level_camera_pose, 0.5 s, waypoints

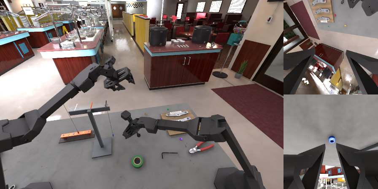R -86 656 474, -42 85 32, -63 -1 -78, 23. L -71 329 532, 52 68 52, -83 55 10, 66. Camera 684, 0 59 81, 100 0 0
R479664369458585532437499422023 L482582383552568552417555510066

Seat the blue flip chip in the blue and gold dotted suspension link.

R478666368458585532438499422023
